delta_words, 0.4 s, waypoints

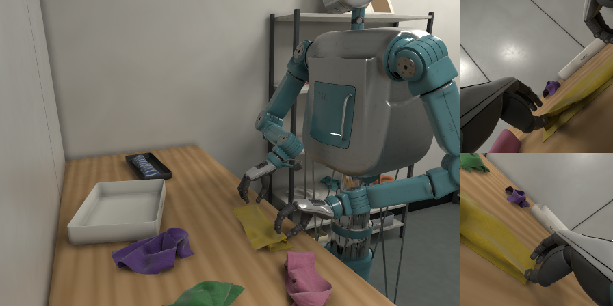R 68 493 1103, -16 99 -4, -96 -17 -22, 24, tips 15 27 124, 21 66 125, 4 66 125. L 140 490 881, -66 74 -15, 72 67 17, 22, tips 15 -28 124, 21 -65 125, 4 -66 125. Base. Camera 532, -1 29 96, 100 2 0

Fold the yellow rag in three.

R up 20 near 1 tipaway 1 tipright 2 open 7t500497500i500504500m500505500 L right 2 up 20 away 1 tipaway 2 tipright 9 open 8t500504500i500496500m500496500 B500499500
